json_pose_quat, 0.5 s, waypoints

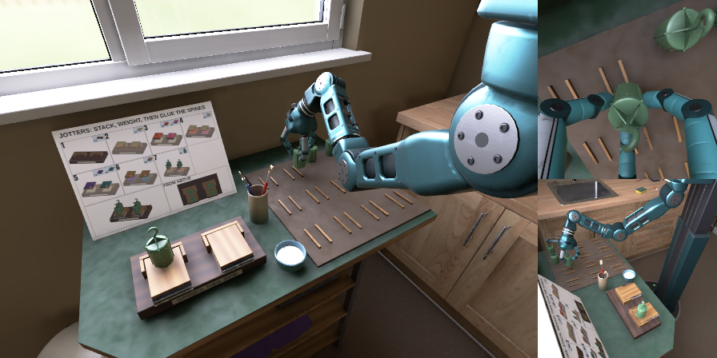R 647 69 99, 9 -1 -100, -49 -87 -3, 38, tips 0 -27 151, 25 14 151, -23 13 151. Base. Camera -103 266 551, 80 -10 -59, -14 -99 -2
{"arm": {"position": [0.647, 0.069, 0.099], "rotation": [0.004, -0.967, 0.252, -0.045], "gripper": 0.038, "thumb": [0.000, -0.027, 0.151], "index": [0.025, 0.014, 0.151], "middle": [-0.023, 0.013, 0.151]}, "base": [0.000, 0.000, 0.000]}

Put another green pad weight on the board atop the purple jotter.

{"arm": {"position": [0.576, 0.253, 0.098], "rotation": [0.009, -0.977, 0.206, -0.043], "gripper": 0.023, "thumb": [0.000, -0.012, 0.144], "index": [0.004, 0.000, 0.140], "middle": [-0.004, 0.003, 0.142]}}
